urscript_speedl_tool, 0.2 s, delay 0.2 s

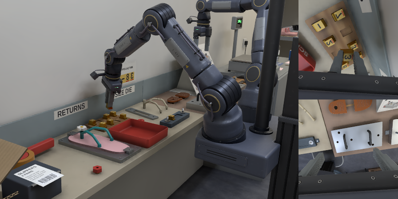R 281 249 1866, 0 100 0, 59 0 81, 110. L -163 451 1524, -13 96 23, -46 -27 85, 23. Camera 1351, 1 27 96, 100 -4 0

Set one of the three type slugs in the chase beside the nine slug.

speedl(in_tool([0.000, 0.000, 0.000, 0.00, 0.00, 0.00]), a=5) # right
rq_move(0) # right
speedl(in_tool([-0.183, 0.015, 0.002, 0.08, -0.37, 1.53]), a=5) # left
rq_move(254) # left
